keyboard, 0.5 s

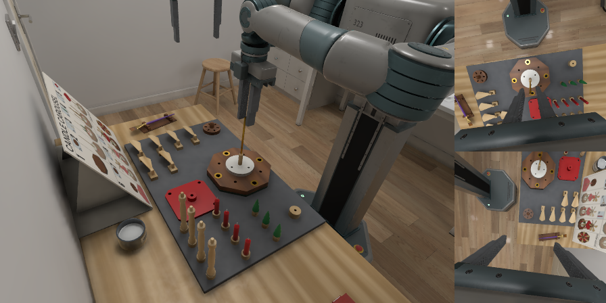R -83 278 952, 0 100 0, -88 0 -47, 128. L 75 403 662, -1 100 -1, 53 0 -85, 30. Base. Camera 622, 4 62 78, 100 -6 0

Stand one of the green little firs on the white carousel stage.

L> d9 r4 s59 i3 l3
